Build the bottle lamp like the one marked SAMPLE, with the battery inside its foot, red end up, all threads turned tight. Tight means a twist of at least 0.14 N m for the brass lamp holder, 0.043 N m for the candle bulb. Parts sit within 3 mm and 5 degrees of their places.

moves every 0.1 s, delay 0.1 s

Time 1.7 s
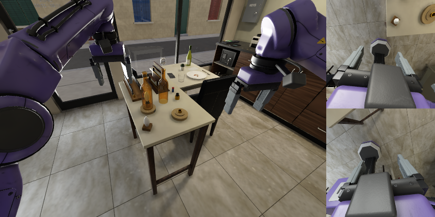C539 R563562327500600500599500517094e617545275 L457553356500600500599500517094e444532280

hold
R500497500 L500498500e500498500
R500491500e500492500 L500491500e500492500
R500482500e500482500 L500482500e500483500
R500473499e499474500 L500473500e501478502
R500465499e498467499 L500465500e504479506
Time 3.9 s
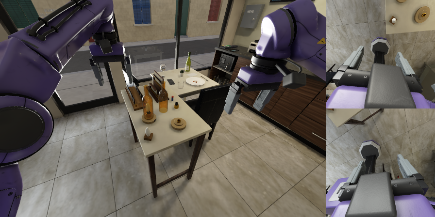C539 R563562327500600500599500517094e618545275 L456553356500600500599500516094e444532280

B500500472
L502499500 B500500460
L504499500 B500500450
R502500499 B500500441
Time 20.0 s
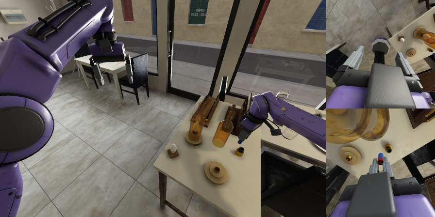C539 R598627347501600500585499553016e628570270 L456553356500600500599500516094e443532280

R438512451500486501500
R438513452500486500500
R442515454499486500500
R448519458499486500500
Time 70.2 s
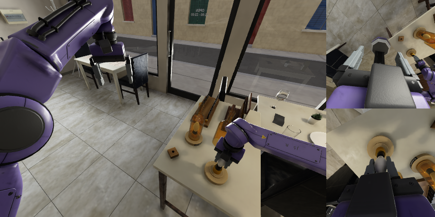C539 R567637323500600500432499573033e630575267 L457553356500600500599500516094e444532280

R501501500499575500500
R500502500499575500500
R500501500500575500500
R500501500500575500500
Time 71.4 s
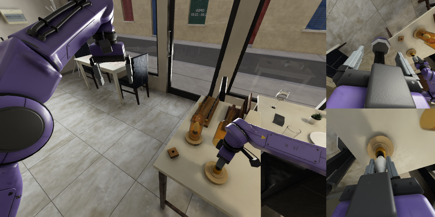C539 R567638322500600500571500571033e630575267 L457553356500600500599500516094e444532280

R500501500499457500500
R500500500500439500500
R500500500500430500500
R500499500500426500500
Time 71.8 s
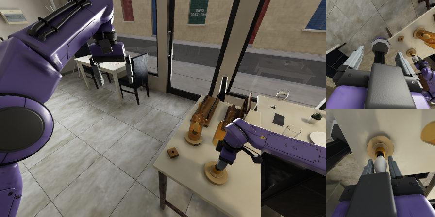C539 R567638322500600500544500590043e629574267 L456553356500600500599500516094e443532280

R500500500500425500500
R500500500500425500500
R500500500500425500500
R500500500500425500500
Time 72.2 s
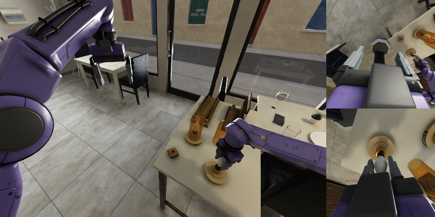C539 R567638322500600500468500595043e630574267 L457553356500600500599500516094e443532280

R500499500500425500500
R500500500500426500500
R500500500500426500500
R500500500500426500500
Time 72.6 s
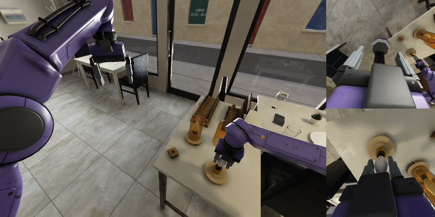C539 R567638322500600500410500545043e630574267 L457553356500600500599500516094e444532280

R500500500500425500500
R499499500500425500500
R499500499500425500500
R500500499500425500500
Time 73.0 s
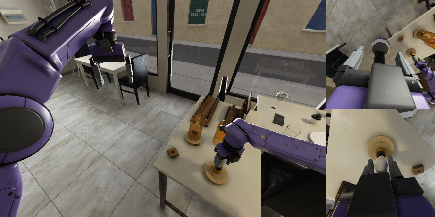C539 R567638323500600500405500468043e629573267 L457553356500600500599500516094e444532280

R500500499500425500500
R500500500500425500500
R500500500500425500500
R500500500500425500500
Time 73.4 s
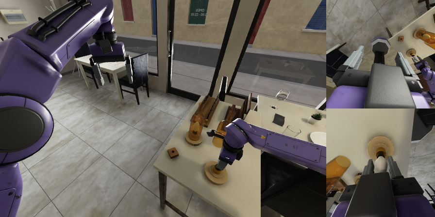C539 R567638322500600500455500411043e629573267 L457553356500600500599500516094e444532280

R500499500500425500500
R500500500499425500500
R500499500499425500500
R500500500500426500500
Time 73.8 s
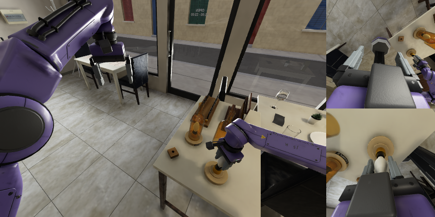C539 R567638322500600500532500405043e630573267 L457553356500600500599500516094e444532280

R500500500500426500500
R500500500500426500500
R500500500500429500500
R500500500500447500500
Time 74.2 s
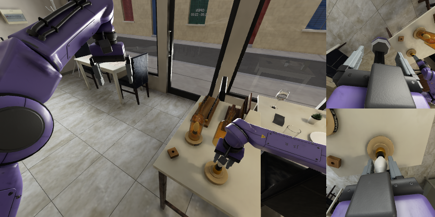C539 R567638322500600500589500455043e629572267 L457553356500600500599500516094e444532280

R500500500500472500487
R500500499500508500500
R500500499500538500500
R500500500500560500500
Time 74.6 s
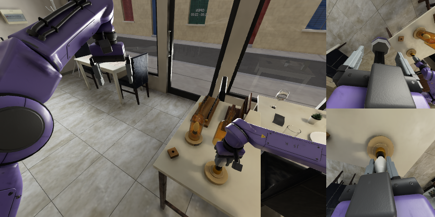C539 R567638322500600500600500495034e629571267 L457553356500600500599500516094e444532280

R500500500500570500500
R500500500500573500496
R500500500500574500500
R500500500500575500500
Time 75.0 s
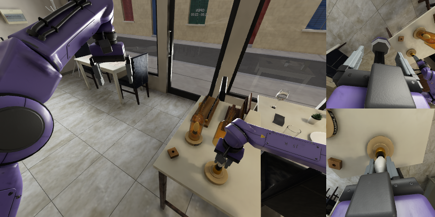C539 R567638322501600500576499435033e629571268 L457553356500600500599500516094e444532280

R500500500500575500500
R500500500501575500500
R500500500501575500500
R500500500501575500500
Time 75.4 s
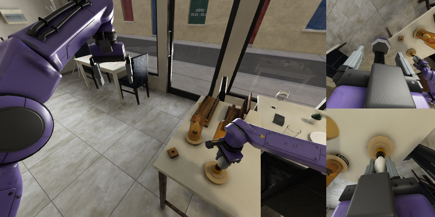C539 R567638322500600499508499400033e629572268 L457553356500600500599500516094e444532280

R500500500501575500500
R500500500501575500500
R500500500500574500500
R500500500500574500500
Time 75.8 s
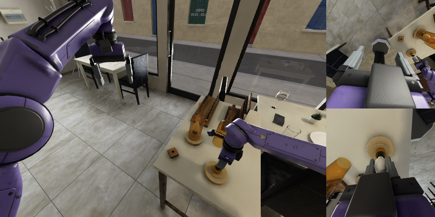C539 R567638322500600500435500424033e630573267 L457553356500600500599500516094e444532280

R500500500500575499500
R500500500500575499500
R501500500500575499500
R501500500500575499500
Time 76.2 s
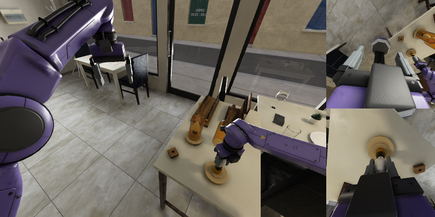C539 R567638322500600500400500492033e630574267 L457553356500600500599500516094e444532280

R501500500500575499500
R501500500500575499500
R501500500500575499500
R501500500500575500500
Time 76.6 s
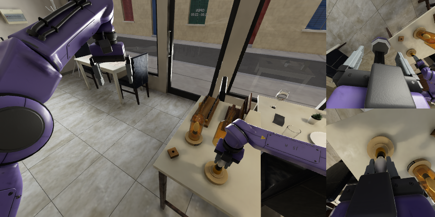C539 R567639322500600500424500565033e630574267 L457553356500600500599500516094e444532280

R501500500500575500500
R501500500499574500500
R501500500499574500500
R501500500499575500500
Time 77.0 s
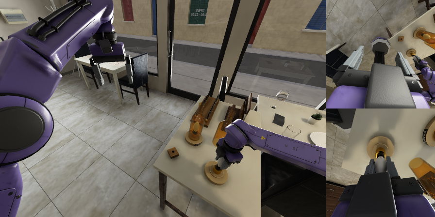C539 R567639322500600500492500600033e630575267 L457553356500600500599500516094e444532280

R501500500500571500500
R500500500500553500500
R500500500500532500500
hold
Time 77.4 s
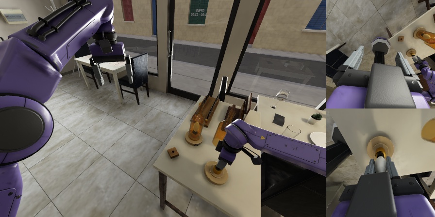C539 R567639322500600500561500579033e630575267 L457553356500600500599500516094e444532280

hold
hold
hold
R501500500500478500510
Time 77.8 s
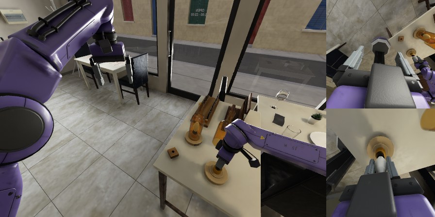C539 R567639322500600500570500571033e630574267 L457553356500600500599500516094e444532280

R501500500500456500500
R501500500500437500500
R500500499500429500500
R499499499500426500500
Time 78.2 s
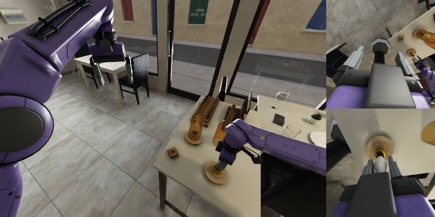C539 R567639323500600500544500590043e630575267 L457553356500600500599500516094e443532280

R499499499500425500500
R500500500500425500500
R500500500500425500500
R500500500500426500500
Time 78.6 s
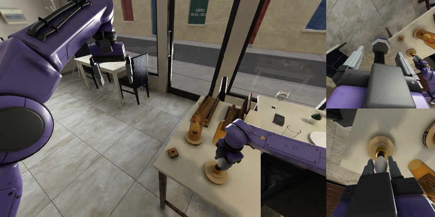C539 R567639322500600500468500595043e630574267 L457553356500600500599500516094e444532280

R500500500500425500500
R500500500500425500500
R500500500500425500500
R500499500500425500500
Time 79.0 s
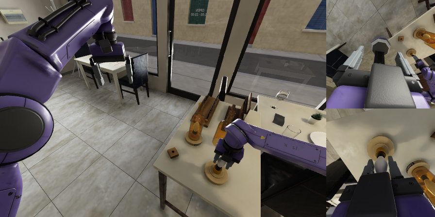C539 R567639322500600500410500544043e630574267 L457553356500600500599500516094e444532280

R500499500500426500500
R500500500500425500500
R500500500500425500500
R500500500500425500500
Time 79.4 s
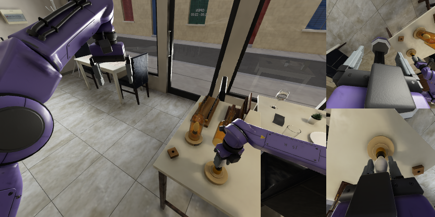C539 R567639322500600499405500468043e629573267 L457553356500600500599500516094e444532280

R500500500500425500500
R500500500500426500500
R499499500500425500500
R500500500500425500500
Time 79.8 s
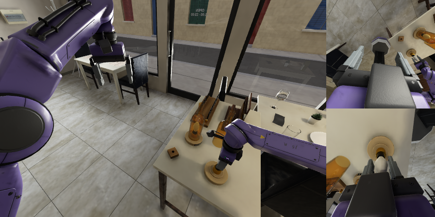C539 R567639322500600500456500410043e629572268 L457553356500600500599500516094e444532280

R500500499500425500500
R500500500500426500500
R500500500500426500500
R500500500500425500500
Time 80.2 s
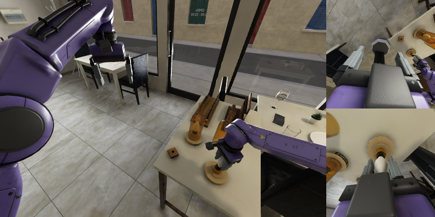C539 R567639322500600500532500405043e629572267 L457553356500600500599500516094e444532280

R500500500500425500500
R500500500499425500500e500500501
R500499500499429500500
R500500499499447500500
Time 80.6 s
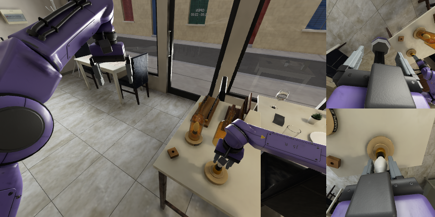C539 R567639323500600500590500456043e629571267 L457553356500600500599500516094e444532280

R500500500500472500487
R500500500500508500500
R500500500500539500500
R500500500500560500500
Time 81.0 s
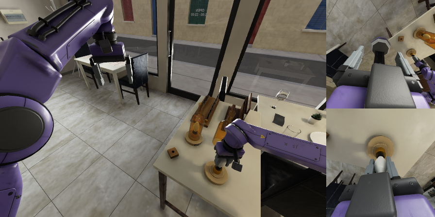C539 R567639322500600500600500496034e629571268 L457553356500600500599500516094e444532280

R500500500500570500500
R500500500500573500496
R500500500500574500500
R500500500501575500500
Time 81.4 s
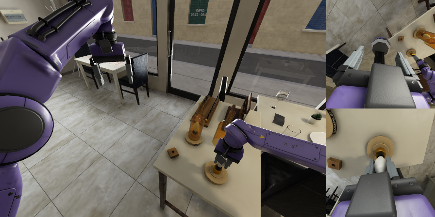C539 R567639322500600499576500436033e629572268 L457553356500600500599500516094e443532280

R500500500501575500500
R500500500501575500500
R500500500500575500500
R500500500500575500500
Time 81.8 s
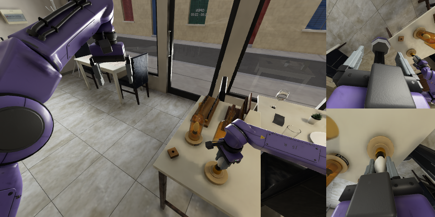C539 R567639322500600500508500400033e630573267 L457553356500600500599500516094e444532280

R500500500500575500500
R500500500500575500500
R500500500500574499500
R500500500500574499500
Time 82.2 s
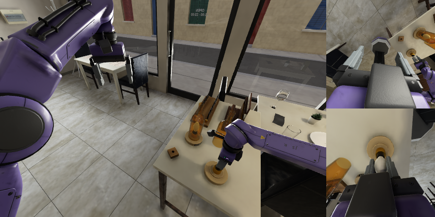C539 R567639322500600500435499424033e630574267 L457553356500600500599500516094e444532280

R500500500500574499500
R500500500500575500500
R500500500500575500500
R501500500500575499500
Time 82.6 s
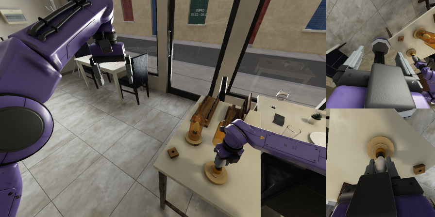C539 R567639322500600500400500491033e630574267 L457553356500600500599500516094e444532280

R501500500500575499500
R501500500500575499500
R501500500500575499500
R501500500500575500500
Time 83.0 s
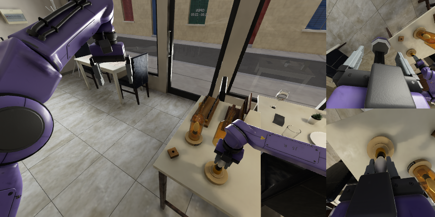C539 R567639322500600500424500564033e630574267 L457553356500600500599500516094e444532280

R501500500500575500500
R500500500500575500500
R500500500500572500500
R500500500500560500500
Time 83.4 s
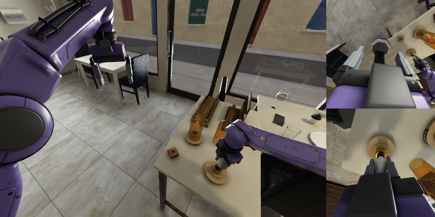C539 R567639322500600500492500600033e630575267 L457553356500600500599500516094e444532280

R500500500500546500500
R500500500500534500500
R500500500500528500500
R500500500500526500500
